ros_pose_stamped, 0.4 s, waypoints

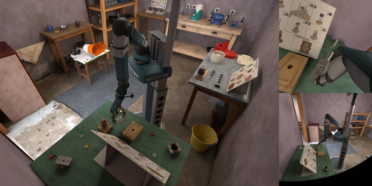R 362 298 95, -10 31 -95, 95 30 0, 52, tips 15 1 125, 15 91 126, 6 45 63. Base. Camera 508 912 883, -33 -67 -67, -91 42 2
pose: {position: {x: 0.3621, y: 0.2979, z: 0.0954}, orientation: {x: -0.584, y: -0.796, z: -0.096, w: 0.131}}
gripper: {position: 0.0516}
thumb: {thumb_x: 0.0151, thumb_y: 0.0014, thumb_z: 0.1251}
index: {index_x: 0.0147, index_y: 0.0911, index_z: 0.1260}
middle: {middle_x: 0.0064, middle_y: 0.0447, middle_z: 0.0630}
base: {forward: 0.0000, left: 0.0000, turn_left: 0.000}

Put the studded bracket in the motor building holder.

pose: {position: {x: 0.3099, y: 0.3767, z: 0.0901}, orientation: {x: -0.498, y: -0.852, z: -0.080, w: 0.142}}
gripper: {position: 0.0366}
thumb: {thumb_x: 0.0159, thumb_y: 0.0137, thumb_z: 0.1260}
index: {index_x: 0.0159, index_y: 0.0790, index_z: 0.1272}
